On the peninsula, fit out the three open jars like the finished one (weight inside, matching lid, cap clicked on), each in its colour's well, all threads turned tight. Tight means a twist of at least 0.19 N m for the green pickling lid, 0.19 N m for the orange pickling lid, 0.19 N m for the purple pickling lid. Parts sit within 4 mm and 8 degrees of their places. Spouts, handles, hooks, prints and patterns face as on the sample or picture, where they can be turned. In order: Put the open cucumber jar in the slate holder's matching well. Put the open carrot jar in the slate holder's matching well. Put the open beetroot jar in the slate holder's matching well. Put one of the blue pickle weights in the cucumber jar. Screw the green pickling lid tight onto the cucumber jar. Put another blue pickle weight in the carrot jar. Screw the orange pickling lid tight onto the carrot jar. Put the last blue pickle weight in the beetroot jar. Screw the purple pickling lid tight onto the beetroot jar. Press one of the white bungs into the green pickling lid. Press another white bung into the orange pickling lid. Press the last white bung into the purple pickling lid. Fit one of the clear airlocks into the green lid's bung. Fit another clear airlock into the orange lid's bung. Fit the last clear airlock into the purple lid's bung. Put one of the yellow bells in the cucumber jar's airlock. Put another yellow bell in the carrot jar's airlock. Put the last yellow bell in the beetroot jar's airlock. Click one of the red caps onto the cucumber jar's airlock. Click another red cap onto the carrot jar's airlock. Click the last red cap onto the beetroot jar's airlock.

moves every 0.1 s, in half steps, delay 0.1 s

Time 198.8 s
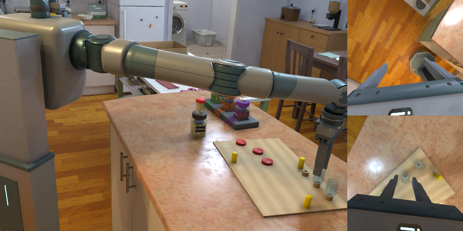C522 R626649507500600500438500422050e542571504 L359590695500600500591500459128e280508668

hold
hold
R496498497500500500460
R496498497500500500460
R497498499500500500467
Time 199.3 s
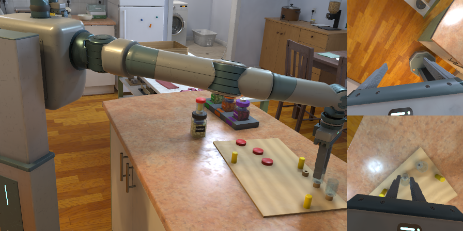C522 R626651507500600500438500422033e542572505 L359590695500600500591500459128e280508668

hold
R497492499
R497468499
R496438502
R492404511
R488384524
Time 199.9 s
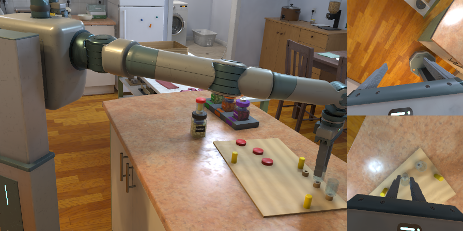C522 R626648507500600500438500422033e542571505 L359590695500600500591500459128e280508668

R476386553e491498482 Le501500502
R466402586
R457424611
R452440624
R450452632
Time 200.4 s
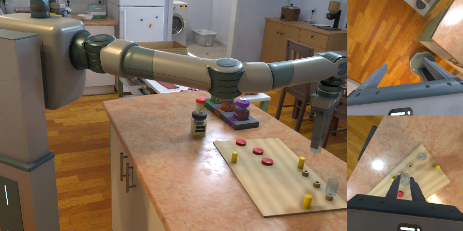C522 R622628519500600500438500422033e540571500 L359590695500600500591500459128e280508668

R449460635
R447466636
R447470636
R447474636
R446476639
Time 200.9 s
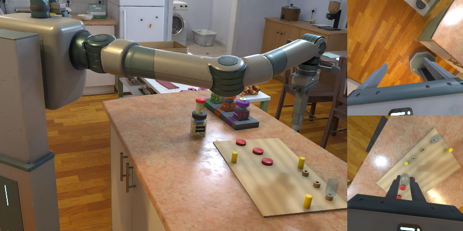C522 R613620546500600499437500422033e541569504 L359590695500600500591500459128e280508668

R448478638
R448480638
R448482638
R447484636
R448486638e521480579 Le504500503
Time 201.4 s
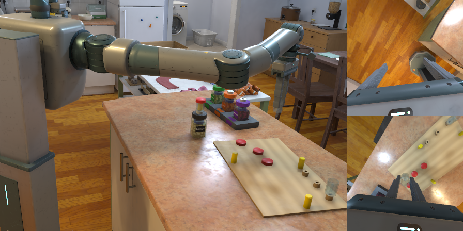C522 R603616574500600499437500422033e546567515 L359590695500600500591500459128e280508668

R448488638
R448488638
R445490637
R447492636
R448494638
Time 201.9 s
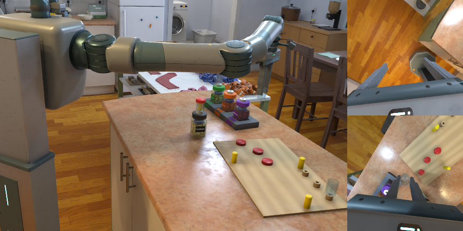C522 R594614603500600499438499422033e550563532 L359590695500600500591500459128e280508668

R448496638
R448498638
R448502638
R447504636e490486623
R447508636e484486624
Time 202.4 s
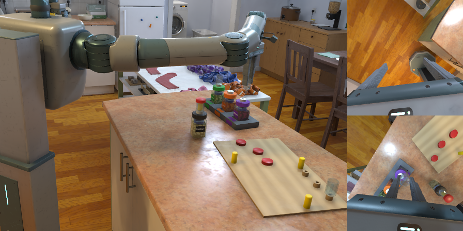C522 R584614631499600499438499422033e551561554 L359590695500600500591500459128e280508668

R448512633
R455520616
R463528594
R476524558
hold
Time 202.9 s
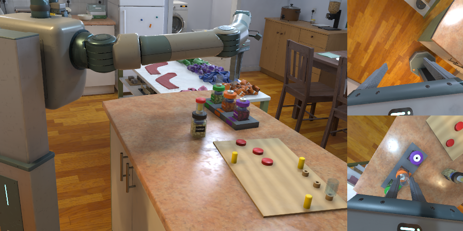C522 R575617657499600499438499422033e548559577 L359590695500600500591500459128e280508668

hold
hold
hold
hold
hold
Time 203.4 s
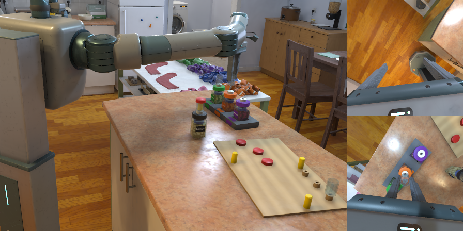C522 R574619660500600500438500422033e547560580 L359590695500600500591500459128e279508667

hold
hold
hold
R500508496
R500518496
R500528496
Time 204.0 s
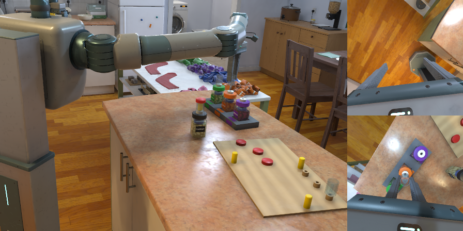C522 R574620660500600500438500422033e547560580 L359590695500600500591500459128e279508667

R498532496
R496534497
R497538499
R499546498
R499550498
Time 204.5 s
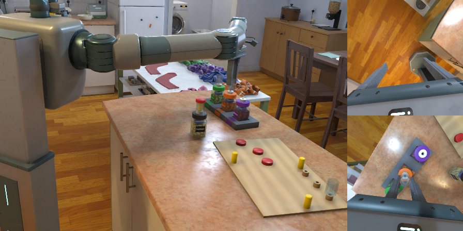C522 R574625660500600501438501422033e547562579 L359590695500600500591500459128e280508668

R499540498
hold
R498514496
R500502496498500501513
R498500496
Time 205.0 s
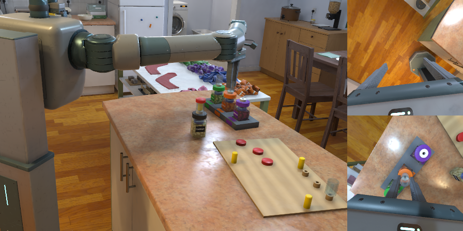C522 R574628660500600500438500422033e547564579 L358590695500600500591500459128e280508668

R499498498500500500500
hold
hold
hold
hold
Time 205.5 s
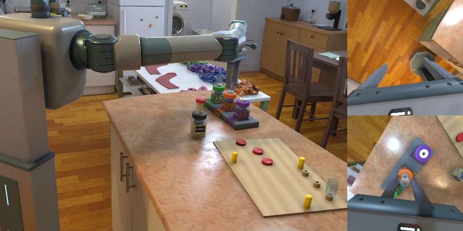C522 R574628660500600500438500422046e547564579 L359590695500600500591500459128e279508667

hold
hold
hold
R498466496
R499434494
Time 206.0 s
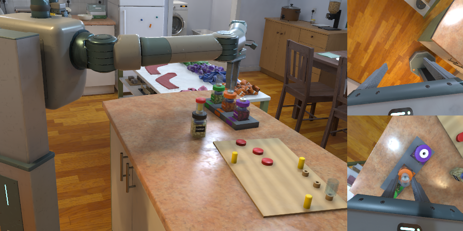C522 R574628660500600500438500422046e547564579 L359590695500600500591500459128e279508667

R503402485
R507394467
R521416428499498498500
R534450392499498498504
R544484364497496499500
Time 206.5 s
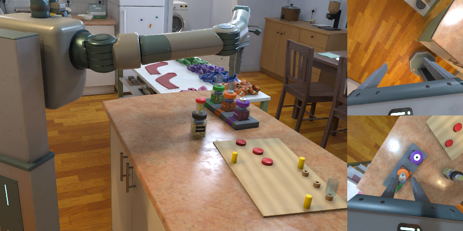C522 R576611654501600500438500421046e548558576 L359590695500600500591500459128e279508667

R546500356497498499500
R546508356497498499500
R546512356497498499500
R545514357
R546514356498498496500
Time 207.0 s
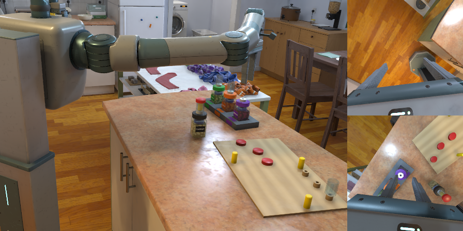C522 R585611625502600499439500420050e551560551 L359590695500600500591500459128e280508668

R545516354498498496500
R545516354498496496500
R545518357
R545518357497498499500
R545520357497498499500
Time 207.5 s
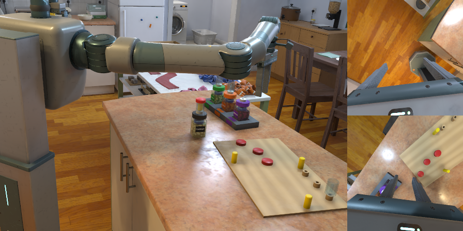C522 R595615596503600498441501419050e549564528 L359590695500600500591500459128e280508668

R545520357496498497500
R545522357
R545522357498498496500
R545524357498498496500
R545524357498496496500e474520437 Le504500503
